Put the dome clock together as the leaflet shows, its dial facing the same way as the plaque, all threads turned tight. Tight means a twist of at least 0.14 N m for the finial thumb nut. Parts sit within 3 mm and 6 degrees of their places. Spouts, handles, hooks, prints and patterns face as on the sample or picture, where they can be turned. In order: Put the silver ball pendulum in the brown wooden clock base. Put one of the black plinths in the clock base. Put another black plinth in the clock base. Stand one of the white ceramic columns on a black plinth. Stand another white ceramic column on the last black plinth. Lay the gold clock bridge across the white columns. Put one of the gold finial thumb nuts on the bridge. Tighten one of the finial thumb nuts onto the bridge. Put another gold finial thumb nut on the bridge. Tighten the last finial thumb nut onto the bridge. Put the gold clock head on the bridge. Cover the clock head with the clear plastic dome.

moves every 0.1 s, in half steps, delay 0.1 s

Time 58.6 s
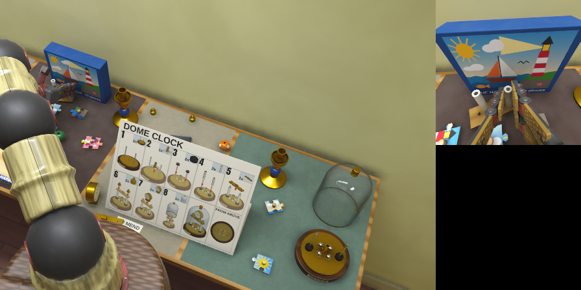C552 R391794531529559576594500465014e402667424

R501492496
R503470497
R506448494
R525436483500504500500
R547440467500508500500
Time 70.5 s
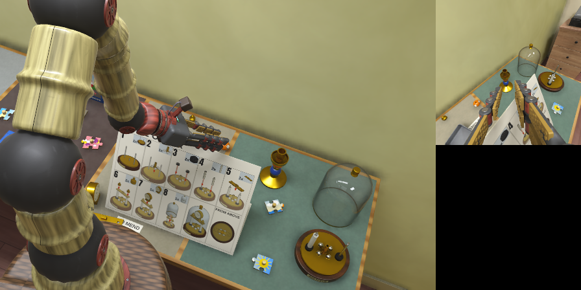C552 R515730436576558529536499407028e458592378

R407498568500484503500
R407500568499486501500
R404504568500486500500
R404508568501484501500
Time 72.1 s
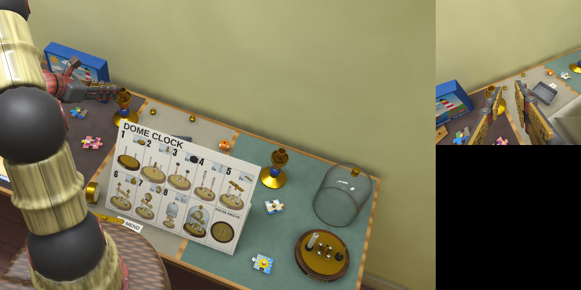C552 R435749491558559556570499429028e418616404

R410540554501484501500
R410542554501486501500
R411542555500486503500
R410540554500484503500
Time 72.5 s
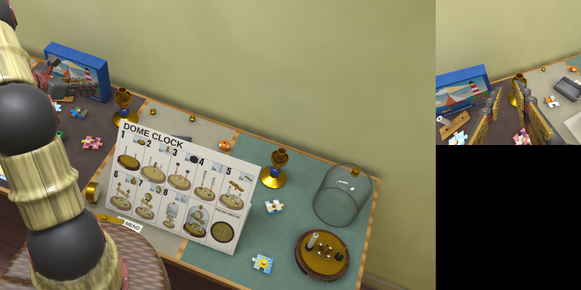C552 R416759502553558562577499436028e408628410

R411540556501484501500
R410542554501484501500
R410542554501484501500
R410540554501484501500
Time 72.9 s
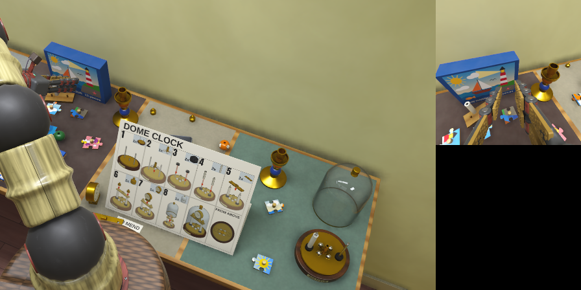C552 R396768514546559567583499444028e399642415

R415538551501484501500
R422534547500486503500
R439526536500488503500
R458514526501492501500
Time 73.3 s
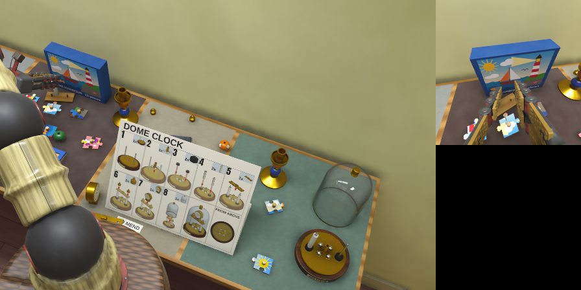C552 R378778526540559570588499452028e392657418

R482504513
R497498503
hold
hold
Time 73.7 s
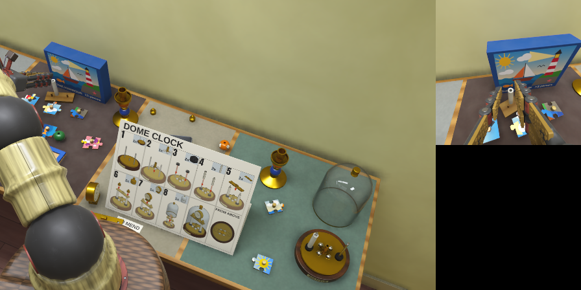C552 R372780529537559572589499455028e390663419

Re497508508
hold
R506508503
R513528510
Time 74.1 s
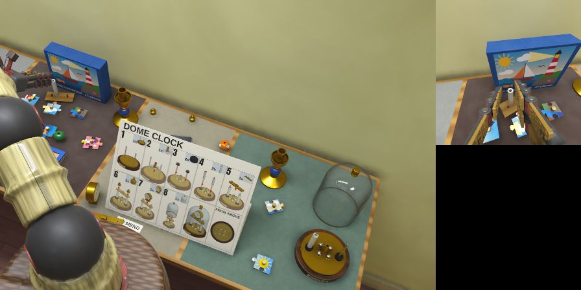C552 R372780529537559572589500455028e390662419

R520546517
R518548521501498501500
R514542517
R510530513
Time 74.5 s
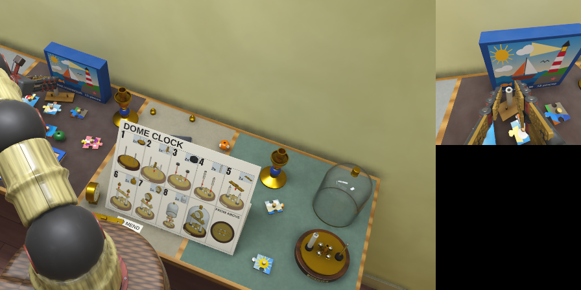C552 R375789533537559572589500455028e391672422

R507516504
hold
R503496497
R503494497500500500500
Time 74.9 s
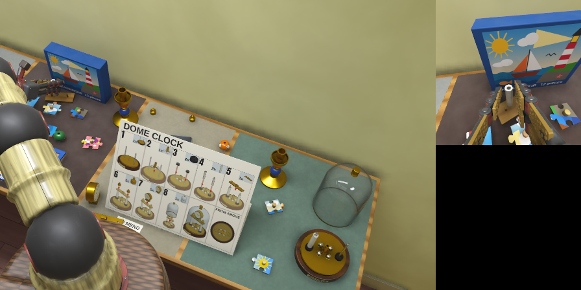C552 R376795535536559572590500455028e392677423

R503496497500500500480
hold
hold
hold
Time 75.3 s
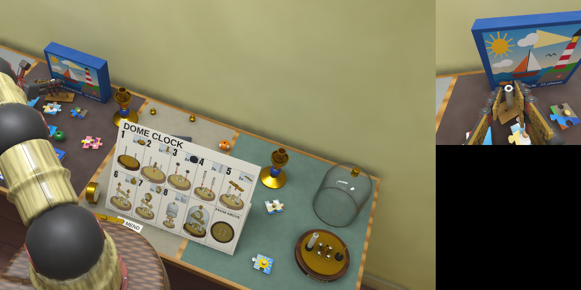C552 R376794535536559572590500456027e392677423

hold
hold
hold
hold
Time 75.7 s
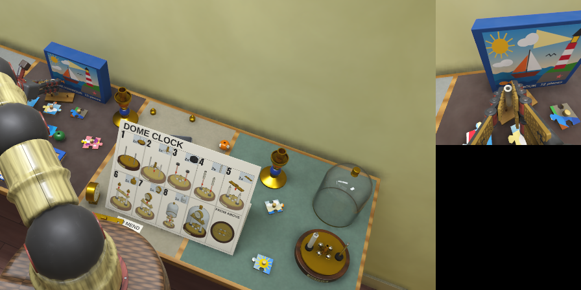C552 R376794535536559572590500456014e392677423

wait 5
R503494497
R504494496
hold
R504494496
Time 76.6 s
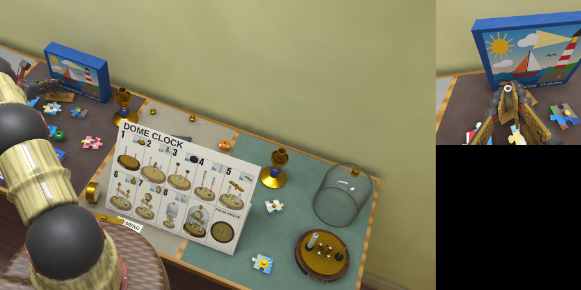C552 R376794535536559572590500456013e392677423

hold
hold
R503470497
R508446494
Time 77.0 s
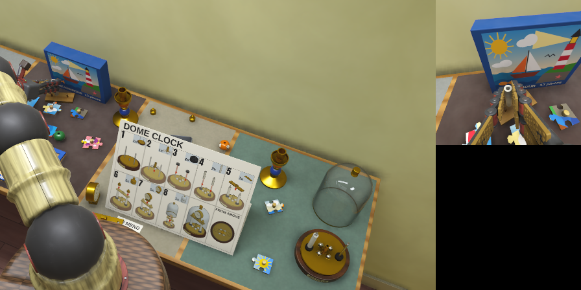C552 R376794535536559572590500456013e392677423

R528434483500504500500
R554440466500510500500
R576448454500512500500
R590452446499514499500
